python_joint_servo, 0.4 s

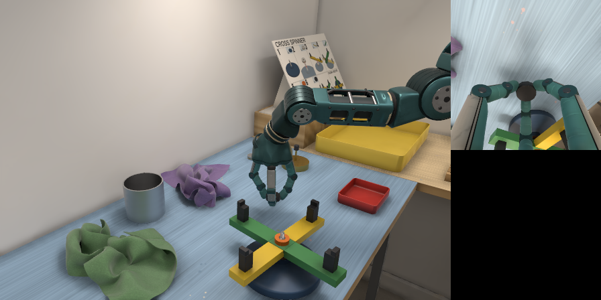R joints -33 25 66 -23 -64 -138, 502 236 56, -7 1 -100, -99 7 8, 28, tips 0 -23 151, 20 11 152, -19 11 152. Torso joints 829. Camera 166 890 487, 54 -74 -39, -81 -59 0
arm.servo_j([-0.577, 0.440, 1.159, -0.405, -1.114, -2.400])
arm.gripper.move(0.028)
arm.move_thumb(0.000, -0.023, 0.151)
arm.move_index(0.020, 0.011, 0.152)
arm.move_middle(-0.019, 0.011, 0.152)
torso.move(0.829)

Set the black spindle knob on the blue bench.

arm.servo_j([-0.562, 0.458, 0.990, -0.474, -0.977, -2.283])
arm.gripper.move(0.014)
arm.move_thumb(0.000, -0.009, 0.145)
arm.move_index(0.002, -0.002, 0.141)
arm.move_middle(-0.002, 0.001, 0.143)
